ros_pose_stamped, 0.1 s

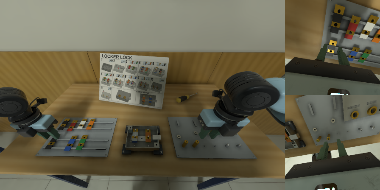R 384 -241 103, 0 0 -100, 1 -100 0, 29. L 411 398 40, 0 1 -100, 0 -100 -1, 34. Base. Head 0 40. Camera 208 0 445, 77 0 -64, 0 -100 0
right_pose: {position: {x: 0.3835, y: -0.2415, z: 0.1028}, orientation: {x: -1.000, y: -0.005, z: -0.001, w: 0.001}}
right_gripper: {position: 0.0287}
left_pose: {position: {x: 0.4107, y: 0.3980, z: 0.0404}, orientation: {x: -1.000, y: 0.002, z: 0.000, w: 0.005}}
left_gripper: {position: 0.0339}
base: {forward: 0.0000, left: 0.0000, turn_left: 0.000}
head: {pan: 0.001, tilt: 0.699}

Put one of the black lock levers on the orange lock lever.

left_pose: {position: {x: 0.4117, y: 0.3980, z: 0.0354}, orientation: {x: -1.000, y: 0.001, z: 0.000, w: 0.005}}
base: {forward: -0.0001, left: -0.0001, turn_left: 0.000}
